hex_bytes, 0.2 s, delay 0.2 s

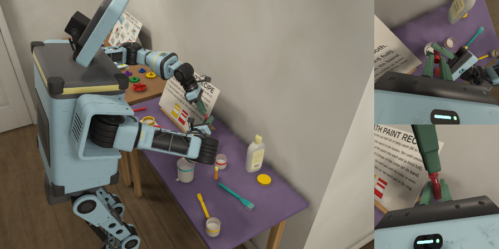R 109 941 1274, 50 -5 87, 73 -51 -45, 19. L 80 895 1274, 45 87 -21, -22 -12 -97, 15. Base. Camera 1127, 0 61 79, 100 0 0

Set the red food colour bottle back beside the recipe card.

8008027FA800800800A3C800800800800800800E93800800800
